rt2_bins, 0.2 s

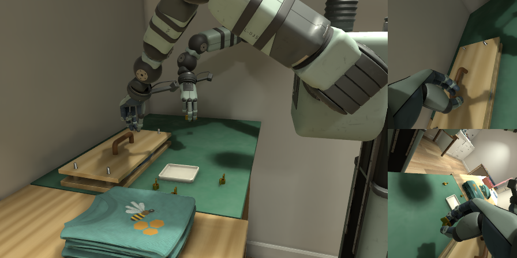R 443 -152 121, 1 0 -100, -30 95 0, 8, tips 13 26 105, 20 45 105, 5 48 105, -8 37 46. L 563 28 132, 1 0 -100, -84 54 0, 11, tips 13 -28 104, 20 -51 105, 5 -51 104, -8 -34 55. Base. Camera 198 735 378, 25 -92 -31, -97 -26 -1

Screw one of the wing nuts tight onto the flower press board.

0 136 107 133 128 128 157 255 128 128 128 128 128 128 128 128 128 128 128 128 128 128 128 128 128 128 238 128 124 127 128 131 127 128 130 128 128 128 127 128 128 128
